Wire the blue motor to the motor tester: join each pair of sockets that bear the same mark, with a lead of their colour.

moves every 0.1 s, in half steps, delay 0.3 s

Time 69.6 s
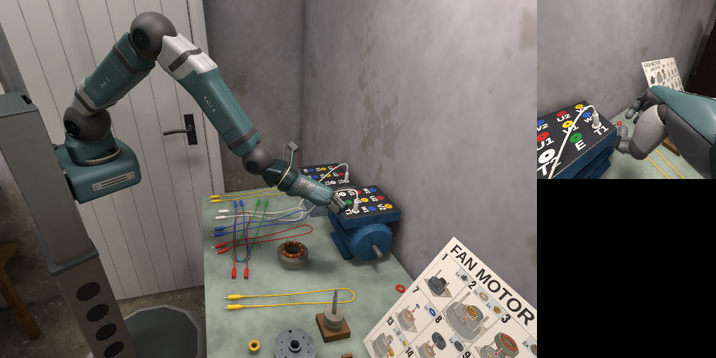C529 R543615414554579528561486422008t518530606i518563608m507544574e440512437

R480512489482480527500
R480512489482478527500
R480514489482478527500
R479514487483476525500
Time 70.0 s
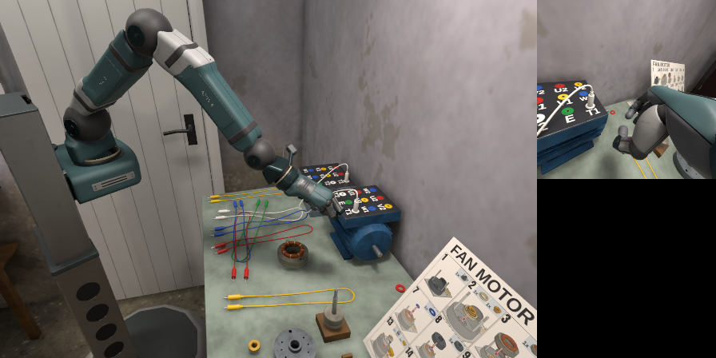C529 R537619411531593520575489434008t518530606i518563608m507544574e439511436

R479516487485476527500
R480514489486476525500
R480516489486474525500
R480516489487472524500
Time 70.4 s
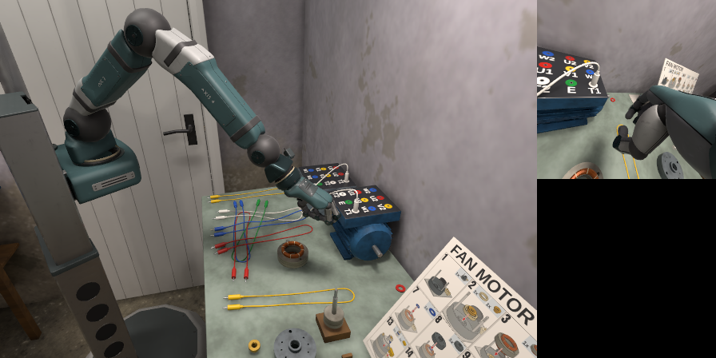C529 R532622409512598512585496448008t518530606i518563608m507544574e439512435

R480516489489472525500
R480516489490472524500
R480516489492472523500
R477516489493470524500
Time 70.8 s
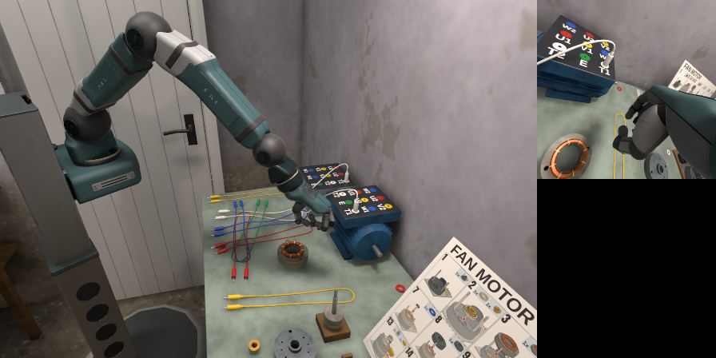C529 R527625406492600503593509466008t518530606i518563608m507544574e440514434

R483512492496478518500
R493506496497490508500
hold
hold
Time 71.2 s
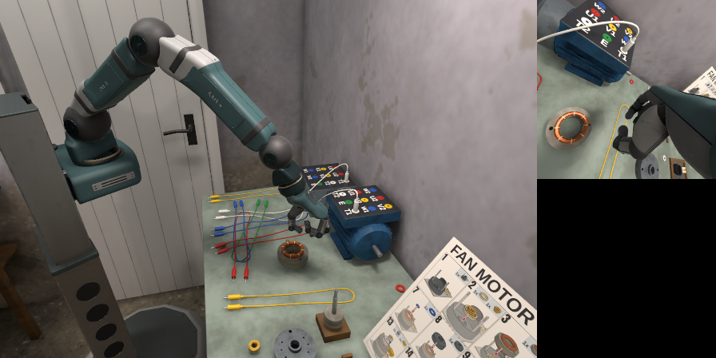C529 R522629403474596493596525486008t518530606i518563608m507544574e442517432

R490506496497488508500
R482514490496474518500
R479518487496468521500
R477518489497468523500
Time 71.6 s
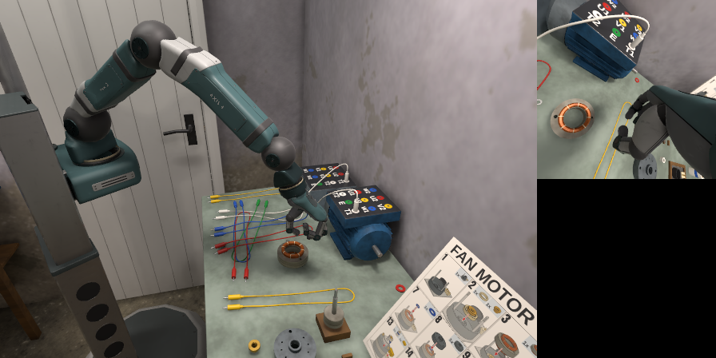C529 R521629403471595491596528490008t518530606i518563608m507544574e442517432

R476518490499468521500
R477518489499468521500
R477516489501468521500
R477518489501468521500
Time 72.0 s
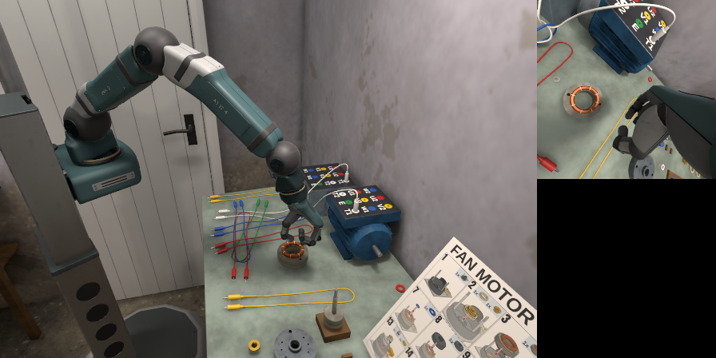C529 R516633400461590482591541509008t518530606i518563608m507544574e445522430

R476518487503466520500
R475518489504466518500
R475516489507468518500
R475518489507468518500
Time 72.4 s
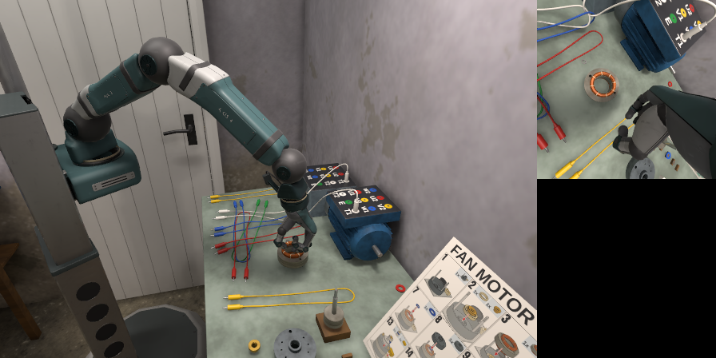C529 R510637397453583471577555533008t518530606i518563608m507544574e447527428

R476516487509466517500
R475516489510466518500
R475516489511468517500
R476518487513468516500
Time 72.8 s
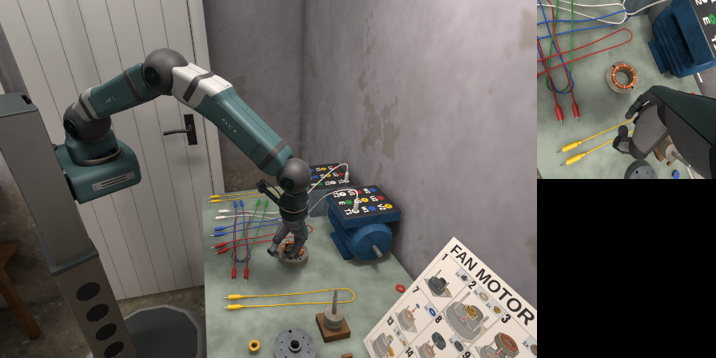C529 R505640394451579462558562553008t518530606i518563608m507544574e449532425

R476518487513468516500
R473516487516468516500
R473516487517468514500
R475516489517468514500
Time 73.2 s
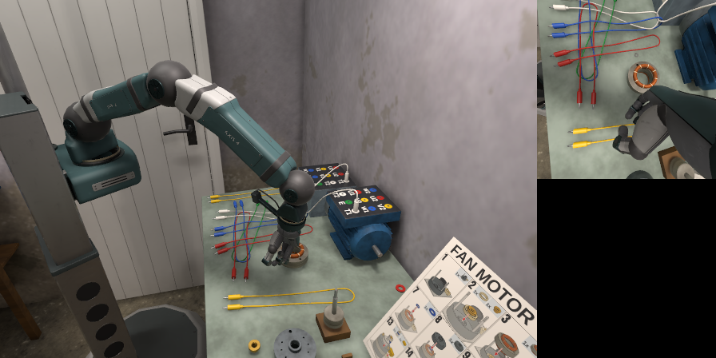C529 R499644391451576458535562570008t518530606i518563608m507544574e450538423

R475516489518470513500
R473518487521470513500
R475516486523470511500
R475516486523472511500
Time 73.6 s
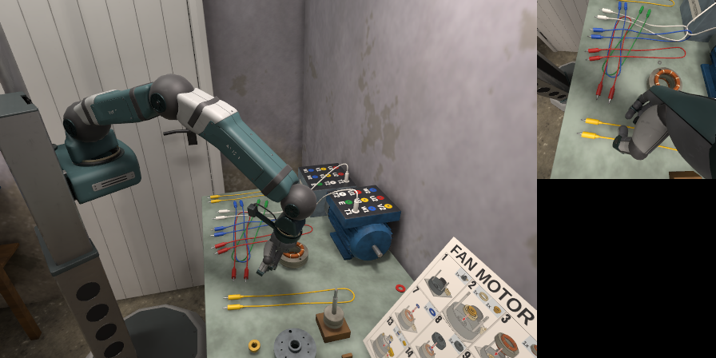C529 R494647389453577456514555582008t518530606i518563608m507544574e451545420

R473516487524472510500
R473518487525472508500
R475516486525474508500
R475516486527476507500
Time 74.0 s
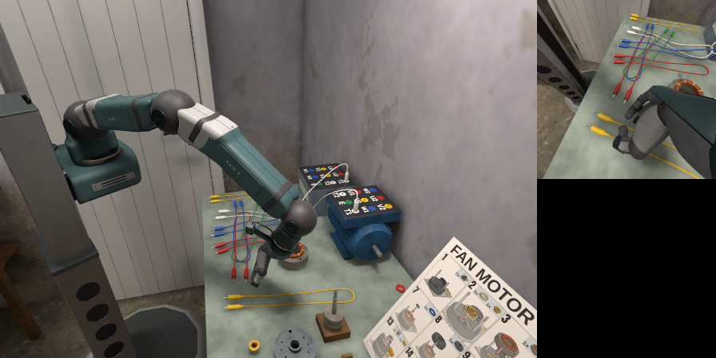C529 R488651385457581460488539591008t518530606i518563608m507544574e451553416

R480512489523480506500
R486510494517486506500
R493504499508494503500
R497502500
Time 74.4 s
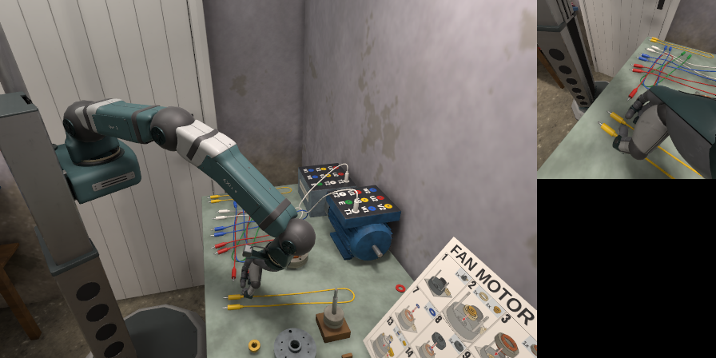C529 R483654382459586469470520593008t518530606i518563608m507544574e450561413

R500500500500500500500
hold
hold
R493508510
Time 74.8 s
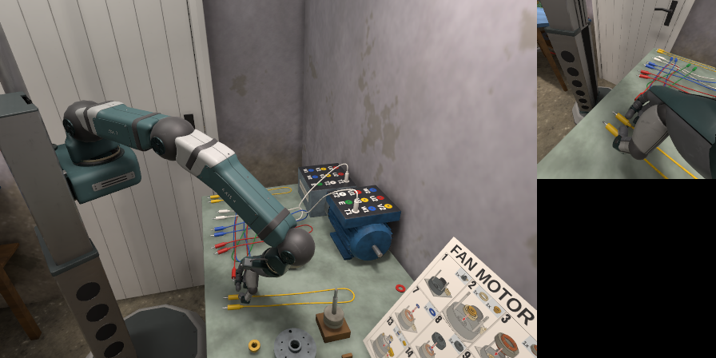C529 R482655382459586471467516593008t518530606i518563608m507544574e450563412

R486518517499500501500
R483526520500502503500
R486532514
R492528509
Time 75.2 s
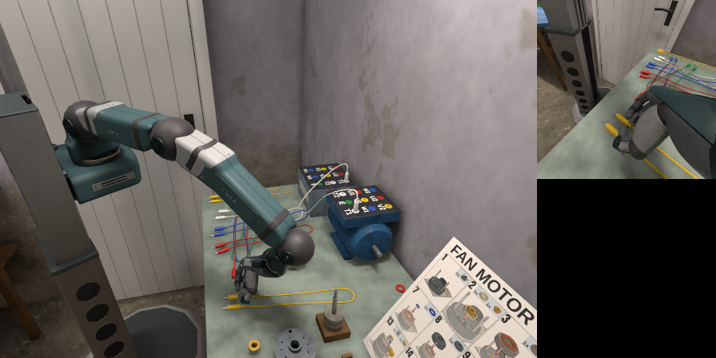C529 R480657384459586471467516593008t518530606i518563608m507544574e450562413

R497520503500500500500
hold
hold
Rt499500500
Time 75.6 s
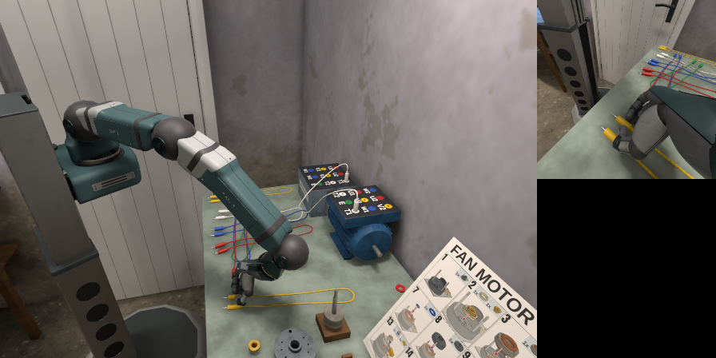C529 R478663386458586471467516593008t518530606i518563608m507544574e450565413

hold
hold
hold
Rt499502501i500499500
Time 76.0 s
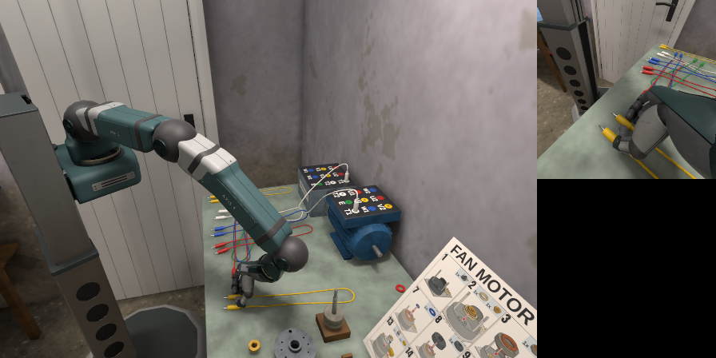C529 R478663386458586470467516593008t518531606i518563608m507544574e450565413

Rt500502500i501497499
Rt500504498i501495498m500500497
Rt500504498
Rt500504499i500497499m500500497
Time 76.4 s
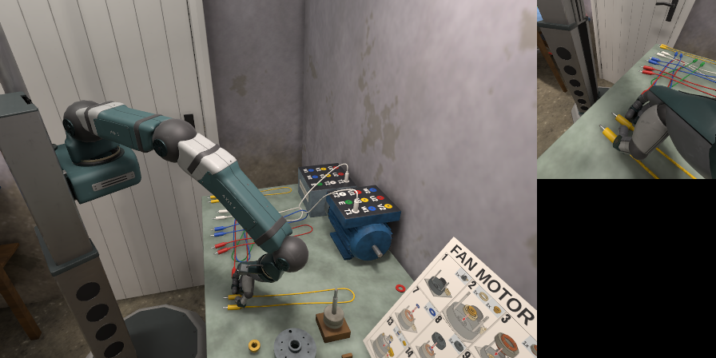C529 R478663386458586470467516593006t518532607i518562608m507544574e450565413

Rt500503499i500498499m500500497
Ri500497499m500500497
R499502504504496501500t500503499m500500497
R500504508508492503500m500500497
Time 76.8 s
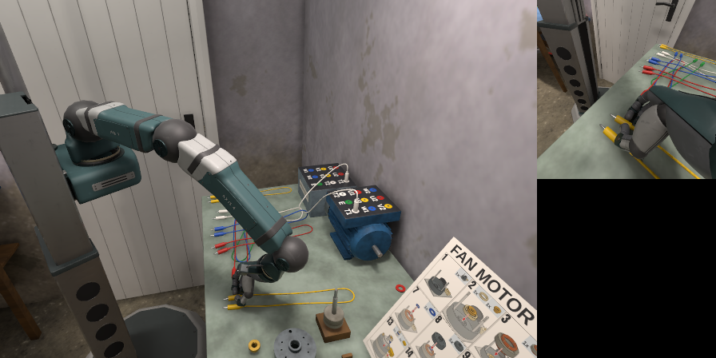C529 R478663386458586471467516593001t518535605i519559606m507544570e450565413

R500506514511488506500t500502500i500498500m500500497
R499506518516486507500i500499500
R499504513516488507500t500501500m500501500
R499504507513492507500i500500501m500500502
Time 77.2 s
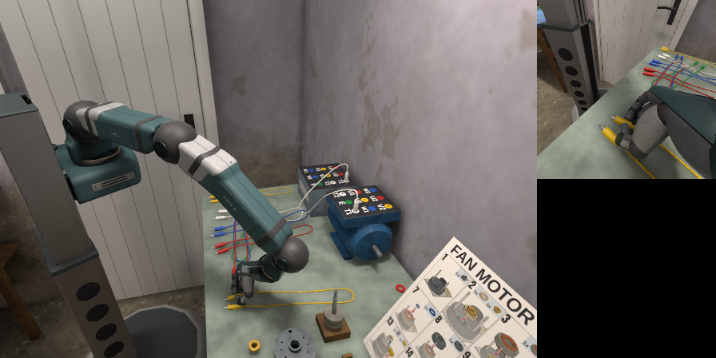C529 R478663387457586472463511592001t518535605i519558606m507544566e451568414

R499504504507496504500t499500500i500501501m500500503
Rm500500503
Rm500500503
Rm500500503
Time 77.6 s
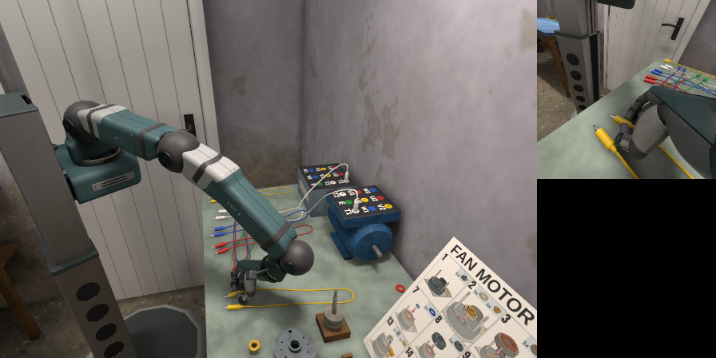C529 R478664389455587478456500590001t518535606i518558607m507544567e451574415

R500502500i500499499
Rt500505498i501495497
Rt501509496i502491496m500500498
Rt501510496i502491496m500500497
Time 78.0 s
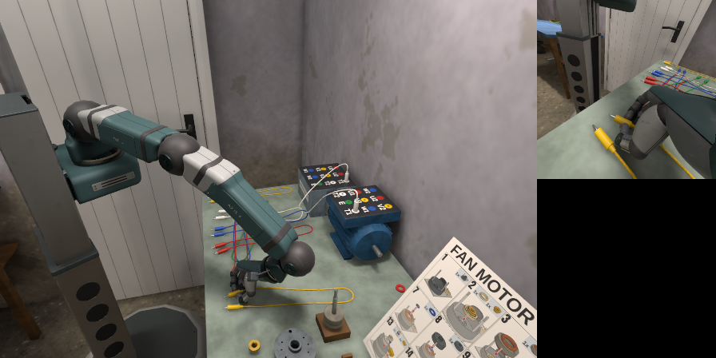C529 R478664389455587478456500590002t518534606i519559608m507544570e451574415

R500502500t500506498i500495498m500500497
Ri500495497m500500497
Rt500507497i500494497m500500497
Rt501508496i501493496m500500497
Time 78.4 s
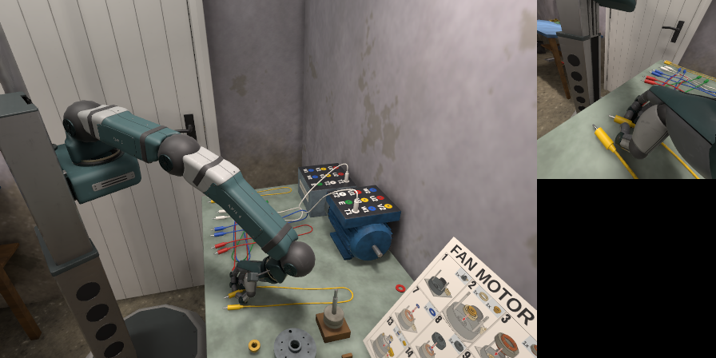C529 R478664389455587478456500590000t518536605i520558607m507544568e451575415

Rt501509495i502491495m500500497
Rt501510495m500501498
Ri502490494
hold
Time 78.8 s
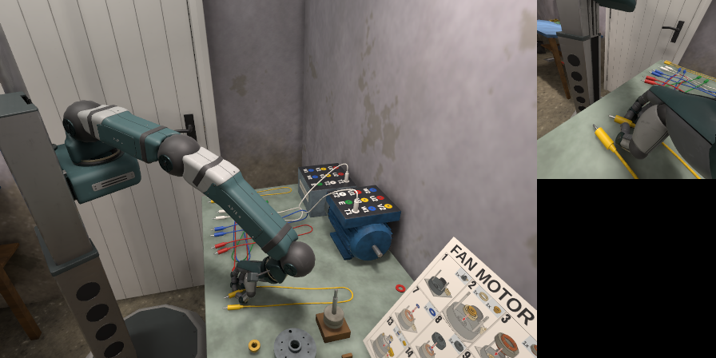C529 R478664389455587478456500590000t518536605i519558607m507544564e451575415

hold
R500482503499500499500t502514493i503487492
R504462504494502494500t502514492
R511448506484504487500t502516491i503485491
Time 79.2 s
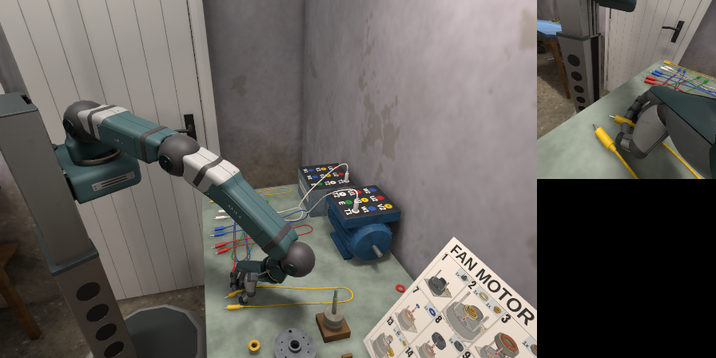C529 R478664389455587478456500590000t518536605i519558607m507545563e451575415

R517448508477508480500
R521454510474510475500
R523464511474510472500
R525468511474510472500
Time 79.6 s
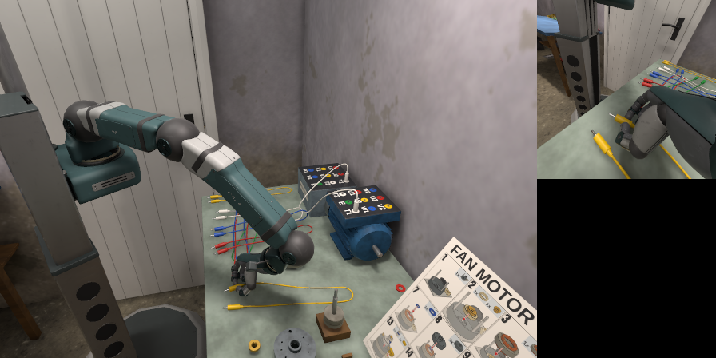C529 R480656390460587472458510590000t518537605i519558607m507545563e451556416

R528468511477510472500
R533466513479510470500
R537464514479512470500
R541462515480512469500
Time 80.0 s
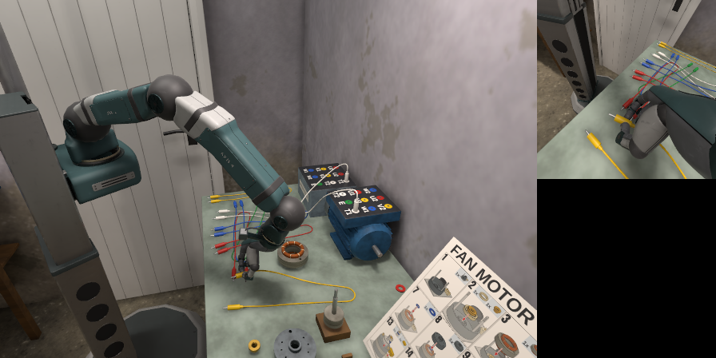C529 R486648392475587457469535589000t518537605i519558608m507545563e449536422

R544462515482510468500
R545462517483510466500
R550462518484510465500
R554460520487512465500
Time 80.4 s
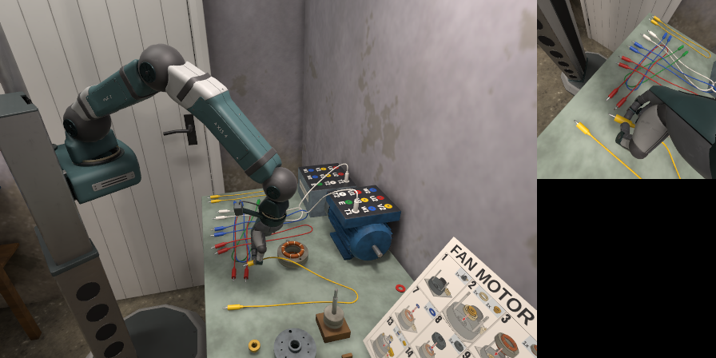C529 R495641395491583446487553584000t518537605i519558608m507545563e445523428

R555458521487512465500
R557458522490510465500
R559460522491510463500
R562460525493510462500
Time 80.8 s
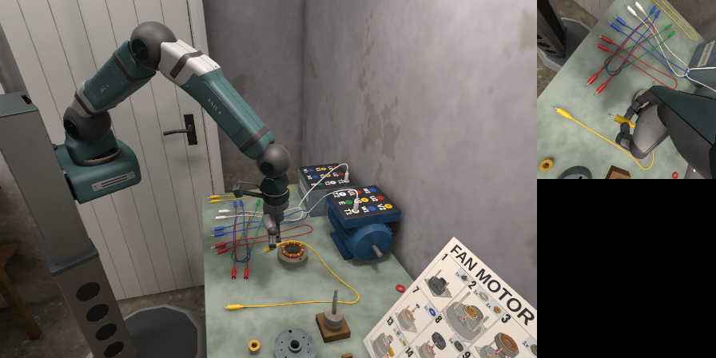C529 R508631399508576436512563577000t518537605i519558608m507545563e441515434

R564458524496510462500
R568456525497508463500
R568456525498508462500
R569456527500508460500
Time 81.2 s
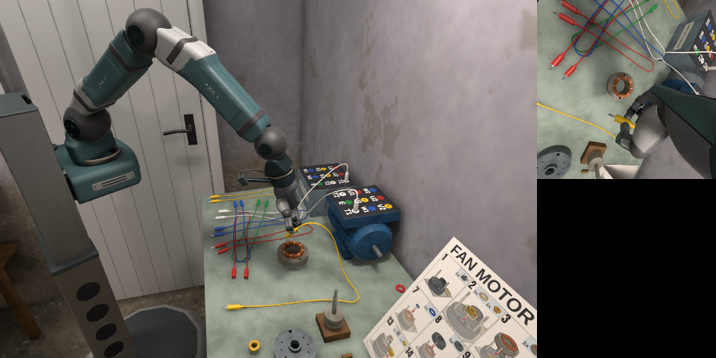C529 R520623403521570431532561572000t518537605i519558608m507545563e439510438

R569456527501508462500
R571456528501506462500
R574456528504506462500
R575454527506506460500
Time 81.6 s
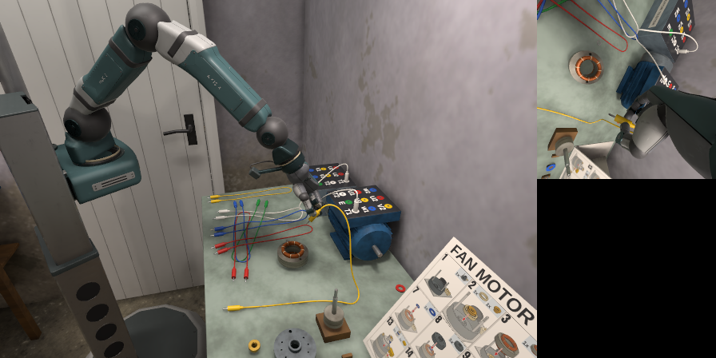C529 R537612408536560429555548569000t518537605i519558608m507545563e438509442

R576456528506504460500
R576460528507504462500
R576468528510502462500
R575500530508502463500
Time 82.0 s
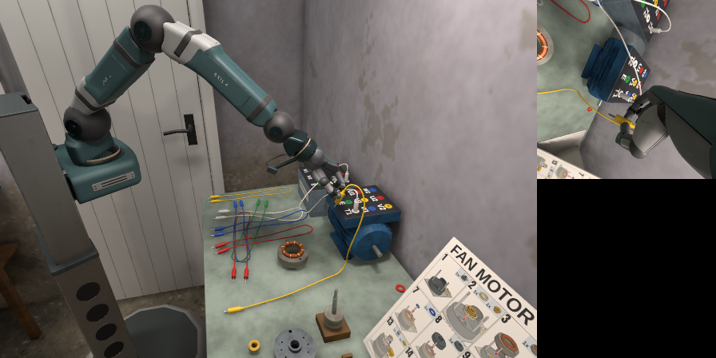C529 R554602414549551429568528567000t518537605i519558608m507545563e441511444

R574530528508500463500t502515492
R571546525508500466500
R564546524508500472500
R548538520506498477500
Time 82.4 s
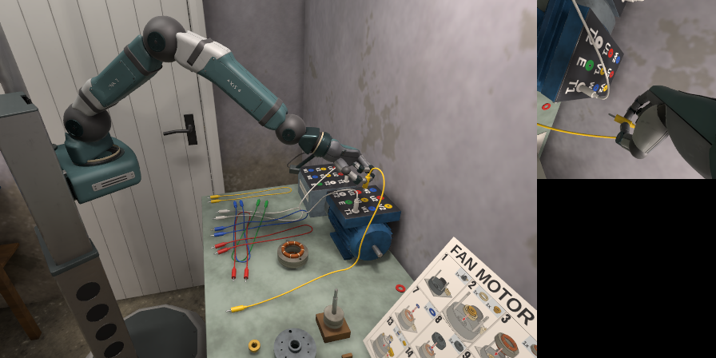C529 R570600419560541431574504567000t518537606i519558608m507545563e449521446

R533528515504498484500
R517516508503500492500
R506506506
hold
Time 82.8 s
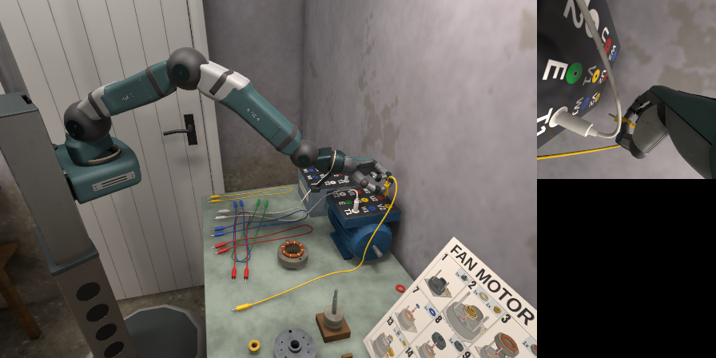C529 R581608423566533433573488567000t518537606i519558608m507545563e457536447

hold
hold
R500500500
hold
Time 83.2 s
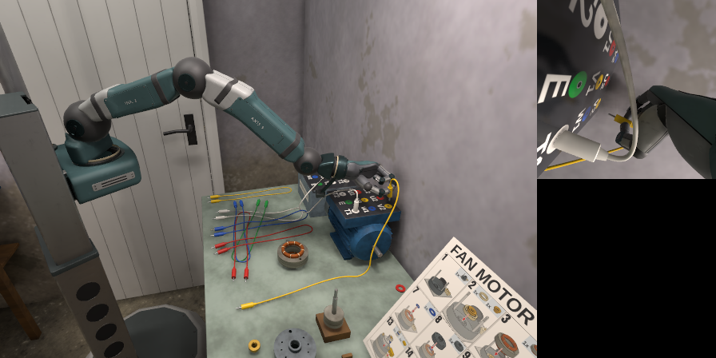C529 R582608423567533434573486567000t518537606i519558608m507545563e457538447

Ri503484489
hold
hold
hold
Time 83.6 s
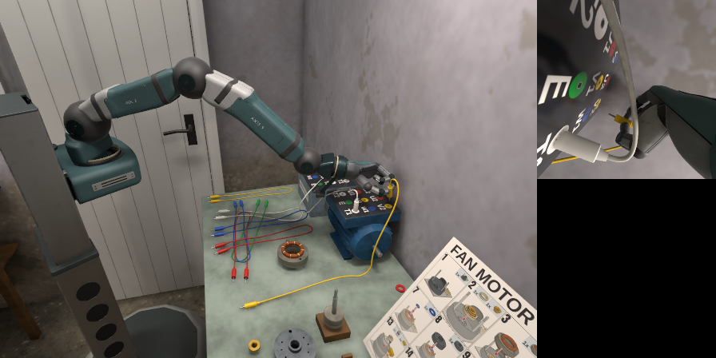C529 R582608423567533433573486567000t518537606i519558608m507545563e457538447

hold
R504504507496498504500
R506510514492496509500
R506518514490496510500
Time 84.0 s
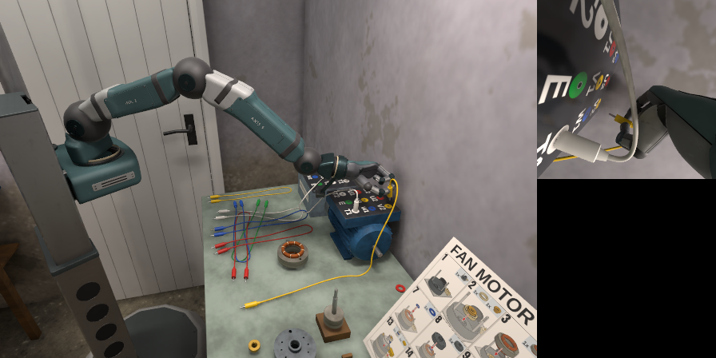C529 R582608423567533433573487567000t518537606i518558608m507545563e457538447

R504522510493496507500
R503522506
R500522503
R500516500
